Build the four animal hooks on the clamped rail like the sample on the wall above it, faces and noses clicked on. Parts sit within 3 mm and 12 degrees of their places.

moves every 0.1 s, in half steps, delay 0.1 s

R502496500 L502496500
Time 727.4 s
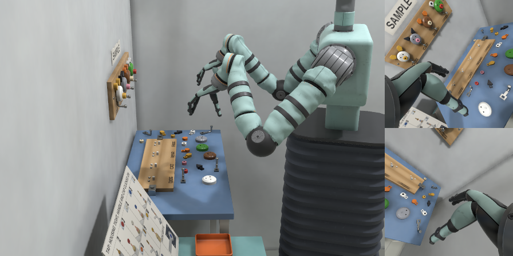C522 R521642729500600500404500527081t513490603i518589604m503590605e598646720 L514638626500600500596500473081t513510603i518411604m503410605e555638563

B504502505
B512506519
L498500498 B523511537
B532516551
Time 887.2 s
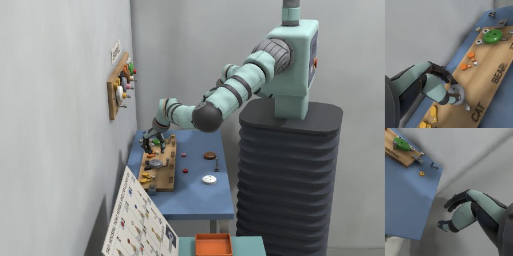C522 R522677745500600500405500533031t512517604i520561605m505561605e612662741 L468682644521598504593481468036t513485604i520436605m505436605e513620570

hold
hold
L504496499500500500500
hold
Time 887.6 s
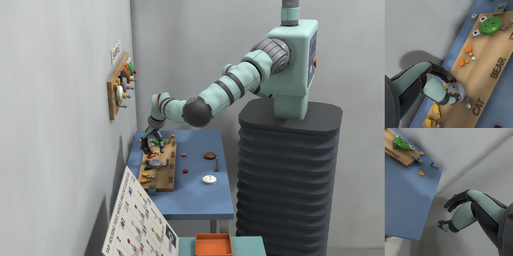C522 R522677745500600500405500533031t512517604i520561605m505561605e612662741 L468683645529595492590469470037t513485604i520436605m505436605e508619575

L500500500t500497500i500503500m500502500
L500508500t500491500i500508500m500508500
L502516502t500488500i500512500m500511500
L504514501t500489500i500511500m500512500
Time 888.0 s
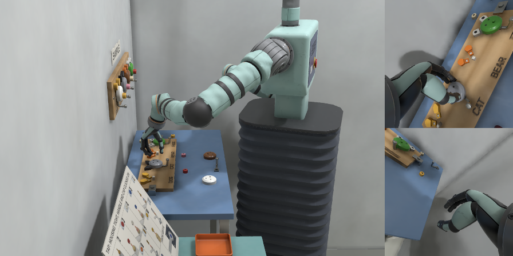C522 R522677745500600500405500533031t512517604i520561605m505561605e612662741 L468684645530595492590469470031t513482604i520439605m505439605e508619576

L502510500t500498500i500502500m500501500
L502506500t501493498i499504499m500503499
Lt500498500i500502500m500503500
Lt500498499i500503499m500503499
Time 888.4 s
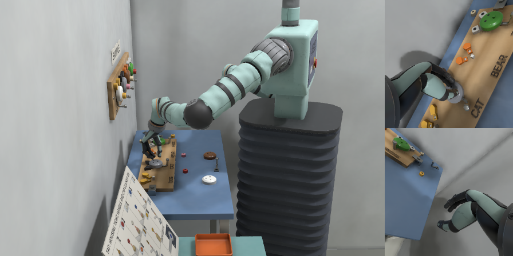C522 R522677745500600500405500533031t512517604i520561605m505561605e612662741 L468687645530595492590469470013t513473604i520448605m505447605e509621576

Lt500494498i500505499m500504499
Lt500502500i500499500m500499500
L502498500t500498500i500501500m500501500
Lt499503502i500502500m500502500
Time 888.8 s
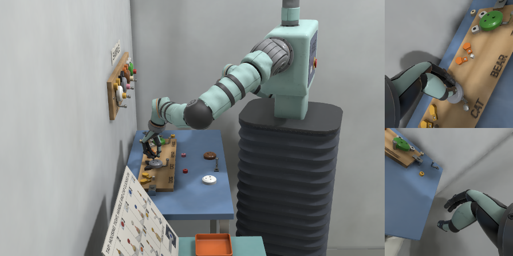C522 R522677745500600500405500533031t512517604i520561605m505561605e612662741 L468687645530595492590469470006t513470603i520451605m505450604e509621576

Lm500503499
hold
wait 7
Lt500495500
hold
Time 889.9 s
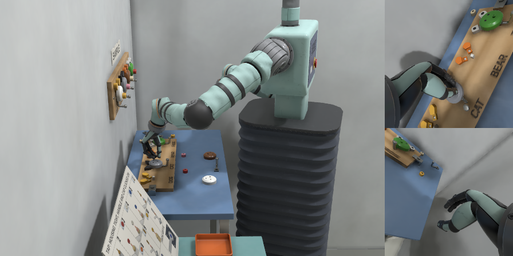C522 R522677745500600500405500533031t512517604i520561605m505561605e612662741 L468687645530595492590469470005t512471605i520454604m505453603e509621576

hold
hold
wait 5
Lt501494497
hold
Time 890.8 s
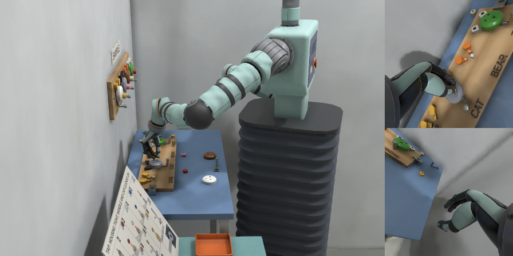C522 R522677745500600500405500533031t512517604i520561605m505561605e612662741 L468687645530595492590469470000t513465604i520454604m505453603e509621576

Lt501495498
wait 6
Lt499513502i500493501m500493502
Lt499519502i501487501m500488502
Lt500520501i500485500m500486501
